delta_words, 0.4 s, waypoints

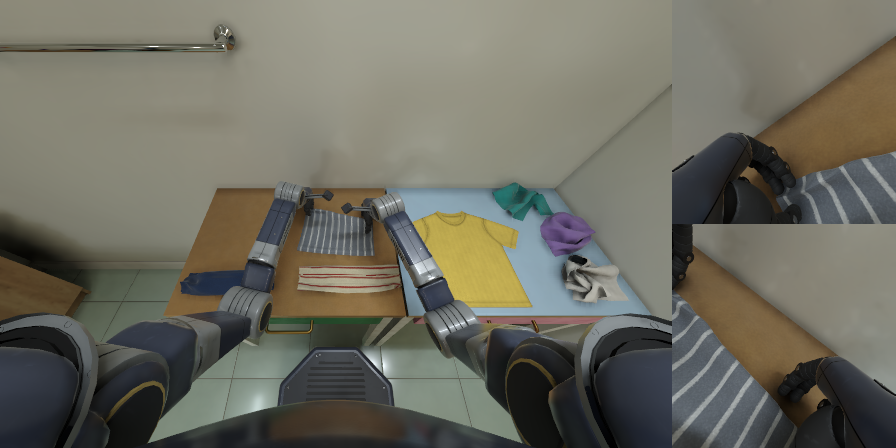R 109 652 473, -4 100 -3, 0 3 100, 63, tips 15 9 124, 23 86 125, 5 88 124, -10 40 66, -21 39 59. L -100 653 527, 5 100 0, 1 0 -100, 17, tips 16 -34 123, 23 -65 125, 6 -66 124, -10 -41 62, -21 -40 57. Base. Head 0 54. Camera 1448, 0 82 58, 100 0 0

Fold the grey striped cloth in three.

R down 2 away 6 tipaway 0 close 3t500502500i500498500m501498501r500500500l501500499 L down 1 away 3 open 10t499507501i501497500m500498501r500499503l500501503 B500500500 E499500
